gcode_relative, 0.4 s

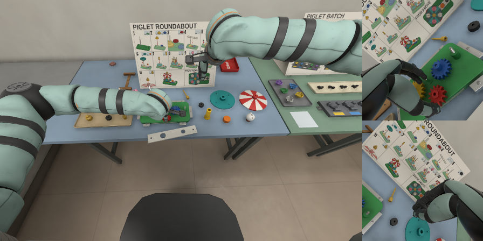R 562 -69 209, -2 1 -100, 100 7 -1, 0, tips 13 36 104, 20 42 105, 5 42 105. L 504 75 59, 0 0 -100, -100 -10 0, 51, tips 12 -7 104, 20 -71 106, 5 -71 105. Base. Head 1 46. Camera 171 1 518, 54 1 -84, 2 -100 0

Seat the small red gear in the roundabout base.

T2 G91 G1 X0.0 Y0.7 Z-28.2 A0.0 B0.0 C0.0 S51.1
